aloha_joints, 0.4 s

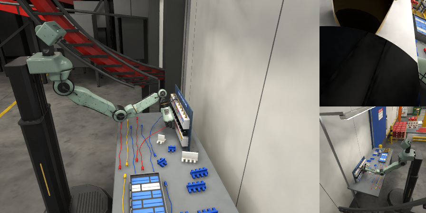R joints -9 46 69 -30 -107 99, 780 15 60, 26 16 -95, -9 -98 -19, 0, tips 21 44 128, 24 68 132, 8 54 76, -14 52 67. Torso joints 590. Base. Camera 388 -1327 885, 19 88 -43, 98 -21 1
[-0.159, 0.799, 1.196, -0.528, -1.867, 1.731, 0.00, 0.021, 0.044, 0.128, 0.024, 0.068, 0.132, 0.008, 0.054, 0.076, -0.014, 0.052, 0.067, 0.590, 0.000, 0.000, 0.000]

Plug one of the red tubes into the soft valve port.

[-0.158, 0.836, 1.124, -0.521, -1.828, 1.747, 0.00, 0.026, 0.066, 0.115, 0.030, 0.044, 0.114, 0.008, 0.054, 0.075, -0.014, 0.052, 0.067, 0.590, 0.000, 0.000, 0.000]
